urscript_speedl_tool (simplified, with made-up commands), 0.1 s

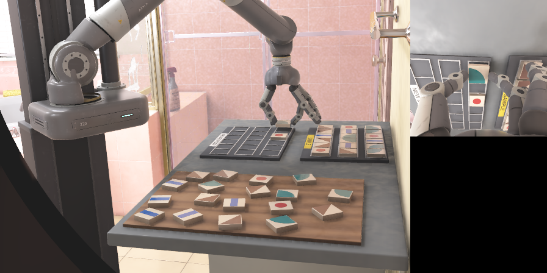R 233 422 1719, 2 100 0, 96 -2 -29, 43, tips 0 -35 176, 30 106 170, 0 31 178, -30 110 169. Base. Camera 472, -1 26 96, 100 6 0

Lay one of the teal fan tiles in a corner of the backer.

speedl(in_tool([-0.002, 0.004, 0.029, 0.00, 0.00, 0.00]), a=5)
rq_move(208)
set_thumb([0.000, 0.000, 0.000])
set_index([0.000, 0.000, 0.000])
set_middle([0.000, 0.000, 0.000])
set_ring([0.000, 0.000, 0.000])
set_base([0.000, 0.000, 0.00])
